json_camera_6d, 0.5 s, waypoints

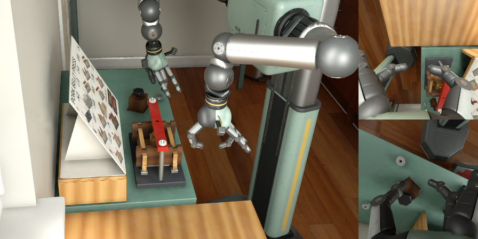R -81 -138 1963, 8 78 62, 61 46 -65, 46, tips 0 -35 145, 23 102 129, 0 29 147, -23 100 132. L 90 81 1448, -6 83 55, -100 -1 -9, 41, tips 0 30 129, 23 -102 129, 0 -29 131, -23 -100 131. Base. Camera 1078, 6 -83 -55
{"right": {"position": [-0.081, -0.138, 1.963], "rotation": [0.789, -0.429, 0.439, 0.609, 0.456, -0.649], "gripper": 0.046, "thumb": [0.000, -0.035, 0.145], "index": [0.023, 0.102, 0.129], "middle": [0.000, 0.029, 0.147], "ring": [-0.023, 0.100, 0.132]}, "left": {"position": [0.090, 0.081, 1.448], "rotation": [0.070, 0.553, -0.831, -0.996, -0.009, -0.090], "gripper": 0.041, "thumb": [0.000, 0.030, 0.129], "index": [0.023, -0.102, 0.129], "middle": [0.000, -0.029, 0.131], "ring": [-0.023, -0.100, 0.131]}, "base": [0.000, 0.000, 0.000]}

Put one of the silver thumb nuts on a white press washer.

{"right": {"position": [-0.079, -0.131, 2.051], "rotation": [0.789, -0.430, 0.440, 0.610, 0.462, -0.643], "gripper": 0.036, "thumb": [0.000, -0.030, 0.145], "index": [0.023, 0.102, 0.129], "middle": [0.000, 0.025, 0.146], "ring": [-0.023, 0.103, 0.129]}, "left": {"position": [0.090, 0.080, 1.448], "rotation": [0.070, 0.552, -0.831, -0.996, -0.008, -0.090], "gripper": 0.042, "thumb": [0.000, 0.031, 0.129], "index": [0.023, -0.102, 0.129], "middle": [0.000, -0.029, 0.131], "ring": [-0.023, -0.103, 0.129]}, "base": [0.000, 0.000, 0.000]}
